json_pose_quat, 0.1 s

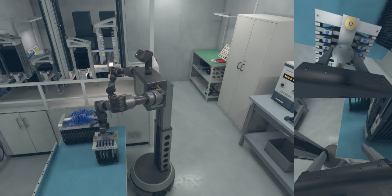R 328 -207 145, -1 73 -68, 100 1 0, 110. L 513 200 270, -1 0 -100, -26 -97 1, 62. Base. Camera 593 1317 1252, -32 -80 -51, -93 37 -1
{"right": {"position": [0.328, -0.207, 0.145], "rotation": [0.284, -0.646, -0.650, -0.281], "gripper": 0.110}, "left": {"position": [0.513, 0.200, 0.270], "rotation": [0.002, 0.992, -0.129, -0.003], "gripper": 0.062}, "base": [0.000, 0.000, 0.000]}

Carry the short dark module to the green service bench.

{"right": {"position": [0.327, -0.207, 0.146]}, "left": {"position": [0.514, 0.200, 0.296], "rotation": [-0.002, 0.994, -0.112, -0.002], "gripper": 0.052}}
